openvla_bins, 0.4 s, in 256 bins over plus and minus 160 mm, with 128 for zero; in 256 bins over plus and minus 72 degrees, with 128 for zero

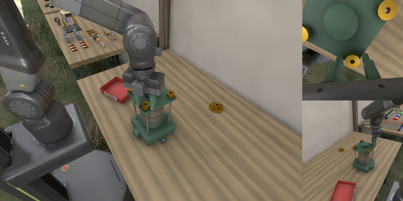R -17 12 546, 4 72 70, 92 24 -30, 37. Camera 604, -4 -72 -70

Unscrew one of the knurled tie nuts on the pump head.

128 128 128 132 193 191 86
